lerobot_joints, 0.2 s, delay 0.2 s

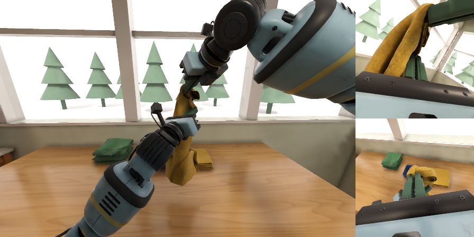R joints 152 23 -73 81 75 -76 37, 635 -58 471, 79 31 -52, 40 -91 6, 4. L joints 94 0 -40 96 1 -36 51, 653 -82 388, 76 -56 32, -64 -73 24, 3. Torso joints 322. Base. Head -3 15. Camera 234 -5 472, 96 -5 -26, -5 -100 0
{"right_j1.pos": 151.6, "right_j2.pos": 23.1, "right_j3.pos": -73.1, "right_j4.pos": 81.0, "right_j5.pos": 75.3, "right_j6.pos": -76.2, "right_j7.pos": 36.9, "right_grip.pos": 4, "left_j1.pos": 93.8, "left_j2.pos": 0.2, "left_j3.pos": -40.1, "left_j4.pos": 95.8, "left_j5.pos": 1.4, "left_j6.pos": -36.4, "left_j7.pos": 50.8, "left_grip.pos": 2, "t1.pos": 322.5, "forward.pos": 0.0, "left.pos": 0.0, "turn_left.pos": 0.0, "pan.pos": -2.9, "tilt.pos": 15.0}

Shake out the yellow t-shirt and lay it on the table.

{"right_j1.pos": 151.6, "right_j2.pos": 23.1, "right_j3.pos": -73.1, "right_j4.pos": 81.1, "right_j5.pos": 75.3, "right_j6.pos": -76.2, "right_j7.pos": 36.9, "right_grip.pos": 5, "left_j1.pos": 93.7, "left_j2.pos": 0.4, "left_j3.pos": -40.0, "left_j4.pos": 95.6, "left_j5.pos": 1.6, "left_j6.pos": -36.0, "left_j7.pos": 50.8, "left_grip.pos": 0, "t1.pos": 322.5, "forward.pos": 0.0, "left.pos": -0.1, "turn_left.pos": 0.0, "pan.pos": -2.9, "tilt.pos": 15.0}
